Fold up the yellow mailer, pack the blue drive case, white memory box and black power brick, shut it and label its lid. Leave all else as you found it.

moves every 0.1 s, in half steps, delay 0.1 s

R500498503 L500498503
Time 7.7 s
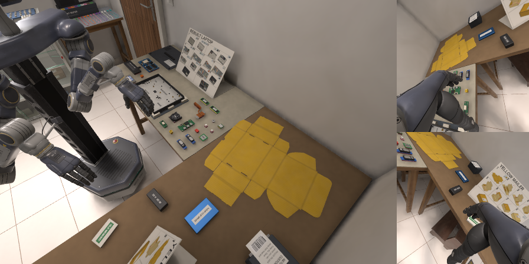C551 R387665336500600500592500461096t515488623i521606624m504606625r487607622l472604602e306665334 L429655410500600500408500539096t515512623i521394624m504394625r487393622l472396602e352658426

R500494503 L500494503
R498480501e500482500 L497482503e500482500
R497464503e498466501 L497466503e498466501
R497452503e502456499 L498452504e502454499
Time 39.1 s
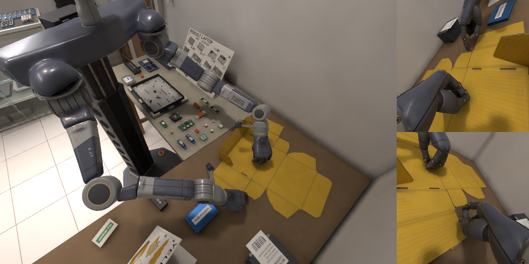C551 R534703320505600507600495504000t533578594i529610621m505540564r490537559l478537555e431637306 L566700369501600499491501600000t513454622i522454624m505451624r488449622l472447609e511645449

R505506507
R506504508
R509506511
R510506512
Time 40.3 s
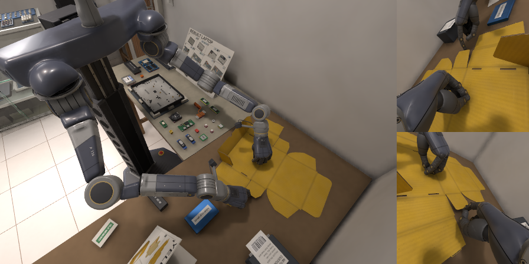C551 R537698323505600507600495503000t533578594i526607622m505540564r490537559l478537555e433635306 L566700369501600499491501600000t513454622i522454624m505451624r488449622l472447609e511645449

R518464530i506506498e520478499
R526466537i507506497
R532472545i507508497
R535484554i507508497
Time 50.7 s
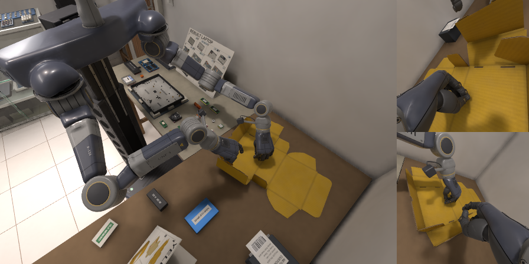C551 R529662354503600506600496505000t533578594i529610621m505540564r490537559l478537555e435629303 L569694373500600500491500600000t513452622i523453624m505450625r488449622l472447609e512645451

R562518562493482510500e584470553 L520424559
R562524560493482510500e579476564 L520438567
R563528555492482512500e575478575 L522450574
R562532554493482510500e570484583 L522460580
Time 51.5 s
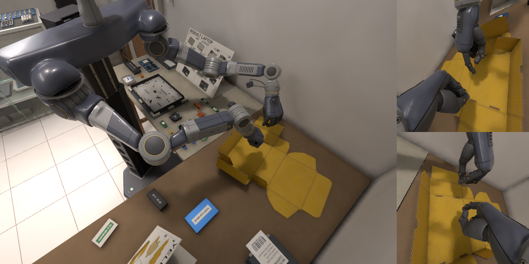C551 R554679377486599496595515529000t533578594i529610621m505540564r490537559l478537555e466621333 L578672406501600499491501600000t512454622i521451625m503449625r488449622l472447609e515638468

R499584499e497534527 L471532590494508483500i501499500
R496570496e495528523 L470532592494508483500
R494552497 L470534592494510483500i501497501
R491538498 L473532592494510483500t502500500e441530538
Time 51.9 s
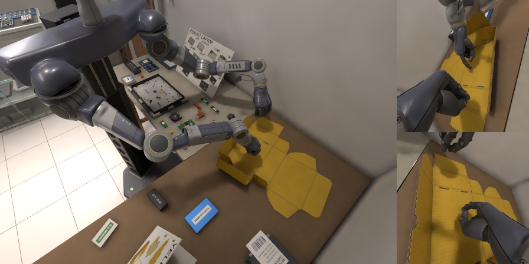C551 R555696377486599496595515529000t533578594i529610621m505540564r490537559l478537555e466628340 L573678426514599494498507600000t512458622i522453624m503449625r488449622l472447609e502648481

R489530498 L474532590495508485500e445526534
R486528495 L475530583495508485500t501500500m501500500
R488528495 L485520549
L496508516m501501500
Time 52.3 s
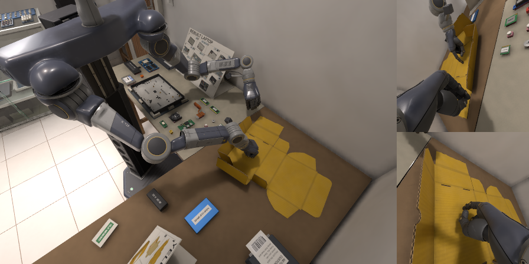C551 R554700377490599498595510529000t533578594i528612620m505540564r490537559l478537555e465631339 L568685445525596488505511599000t512458622i522452625m503449625r488449622l472447609e489655488

R493524496
Ri501497502
L501500499500500500500
hold
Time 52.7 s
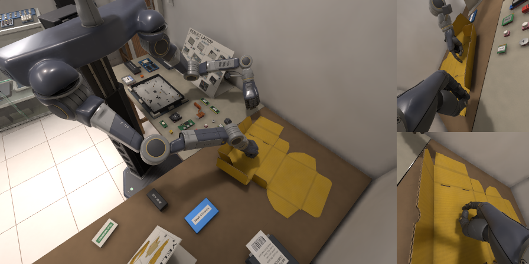C551 R554700377492600499595509529000t533578594i529611621m505540564r490537559l478537555e464632339 L568685445525596488506511599000t512458622i522452625m504449626r488449622l472447609e488656488

Ri500498501 Lt504500500i502492502m500500499
Lt525489496i505470505m499484505r499494502l500499501
Ri500499500 Lt542476485i506438497m497449507r496470505l496490502
Lt544461470i505417475m500423495r495433496l487466499
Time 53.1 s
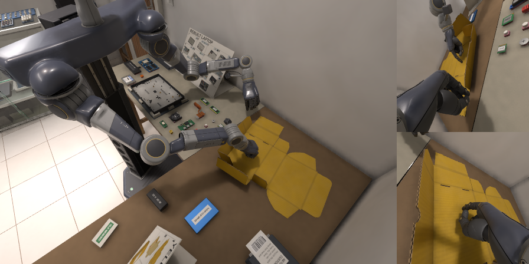C551 R554700377492600499595508529000t533578594i529610622m505540564r490537559l478537555e464632339 L568685445525596488506511599000t527453621i525436629m503440629r487445623l472446609e488656488

Ri500498500 Lt524455461i503434468m502423477r496424481l485445487
Lt501460463i499464474m503452475r499443475l492445477
Lt493476477m502478483r500472480
Ri499497502 Lt496490489i499496496m500494495l501488490
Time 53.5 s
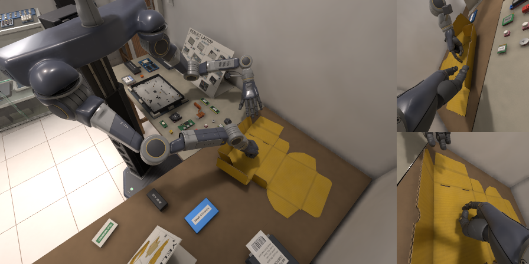C551 R554700377492600499595508529000t533578594i529611621m505540564r490537559l478537555e464632339 L568685445525596488506511599030t560403578i528361602m504355611r483364606l458387595e488656488

Ri499496502 Lt498501504i500503503m500518511r501506504l500499498
Lt496511514i501517514m500575515r503554519l503523513
Ri500497501 Lt488518518i501524517m501604479r506596494l513565508
Lt479520514i502519512m501580443r507589453l519578475
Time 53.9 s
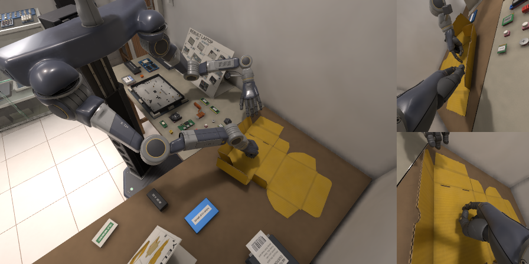C551 R554700377492600499595508529000t533578594i529610621m505540564r490537559l478537555e464632339 L568685445525596488505511599000t551408587i529374613m505426622r488416619l464409603e488656488

Lt481511507i501511506m501534443r502548444l514555456
Ri500497502 Lt489507503i500508504l508518461
Lt496503501i499507503m500499492r501500490l503500482
Lt500503501r500499494l501499493
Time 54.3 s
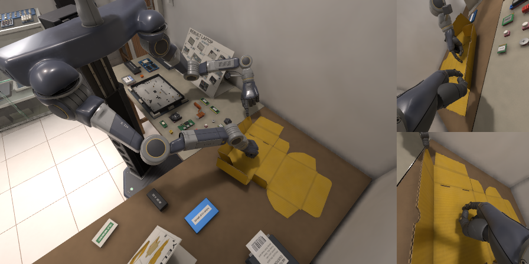C551 R554700377492600499595508529000t533578594i529610621m505540564r490537559l478537555e464632339 L568685445525596488505511599000t533420594i529387620m505460566r490464564l478464560e488656488

Ri500498501 L493506505r500499495l500499496
L478516515r500499497
L479532516t500501500r500500498
Ri500499500 L495552506r500500499
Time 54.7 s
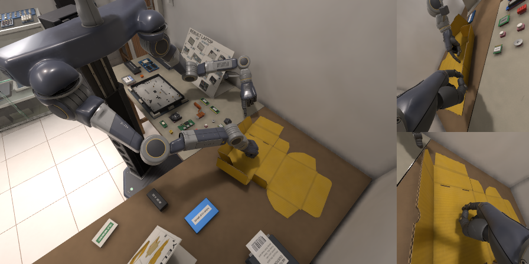C551 R554700377492600499595508529000t533578594i529610622m505540564r490537559l478537555e464632339 L565688447525596488505511599000t533422595i529390621m505459564r490463559l478462554e485657488

L511560497
L525554490
Ri500496501 L532536486
L529516486
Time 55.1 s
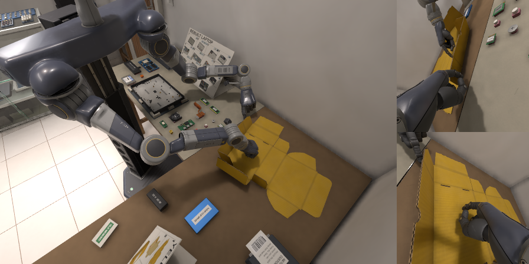C551 R554700377492600499595508529000t533578594i529611621m505540564r490537559l478537555e464632339 L568699446525596488506511599000t533422594i529390621m505459564r490463559l478462554e485659486

L525504485
L525500485
L523498486i500501501
Ri499496502 L522496485
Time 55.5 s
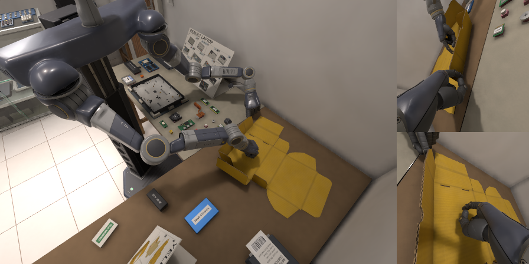C551 R554700377492600499595508529000t533578594i529610621m505540564r490537559l478537555e464632339 L575700443525596488506511599000t533422594i529391621m505459564r490463559l478462554e492655484

L519496482
L519494479i500499500
L519492474e520486496
L517494470i499498499
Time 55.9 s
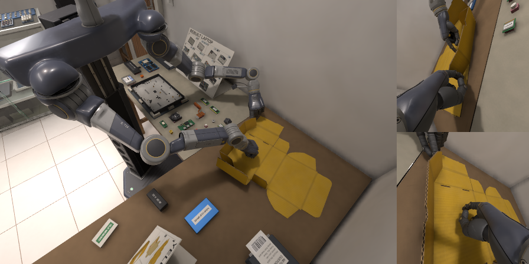C551 R554700377492600499595508529000t533578594i528610621m505540564r490537559l478537555e464632339 L578699439525596488506511599000t533422594i530391622m505459564r490463559l478462554e496654482

L510484466
L501468466i499498499
L499462472506500503500i499497499
Ri500496501 L498468479519502509500
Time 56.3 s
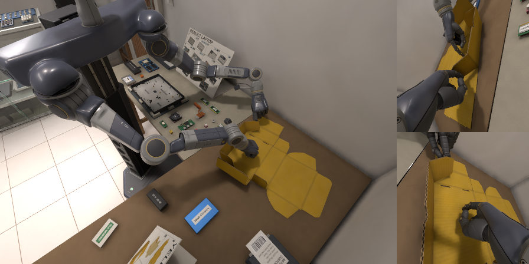C551 R554700377492600499595508529000t533578594i529610621m505540564r490537559l478537555e464632339 L580694432525596489506510599000t533422594i529391622m505459564r490463559l478462554e499652481

L499474483526504513500
L501476482528504514500i500498499
L501478482529504516500
Ri500495502 L501478482530504514500
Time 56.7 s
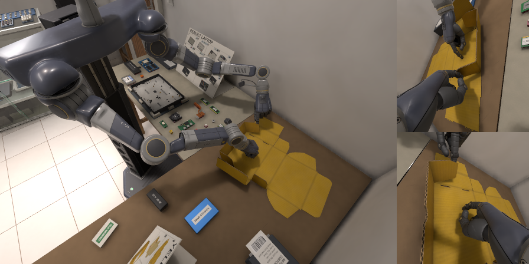C551 R554700377492600499595508529000t533578594i529610621m505540564r490537559l478537555e464632339 L580688428514599510509489599000t533422594i528390621m505459564r490463559l478462554e509643478

L501478482529502513500i501498499
L502478480529502513500
L492482473522502512500
L474490460510502507500i501499500
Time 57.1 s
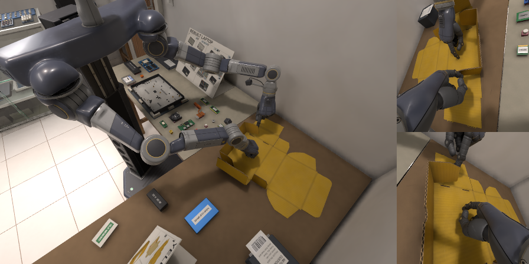C551 R554700377492600499595508529000t533578594i529610621m505540564r490537559l478537555e464632339 L579684425506596528512471595000t533422594i529389621m505459564r490463559l478462554e516635472

L459498459e492514500
L448502468e482524514
L444506478i501500500e475530518
L446508488
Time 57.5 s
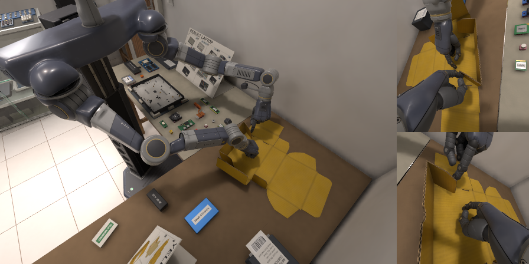C551 R554700377492600499595508529000t533578594i529610621m505540564r490537559l478537555e464632339 L570683418504595531513469594000t533422594i529389621m505459564r490463559l478462554e515637471

Ri499495503 L455510499
L465510506
L479508505i500501500
L492504503
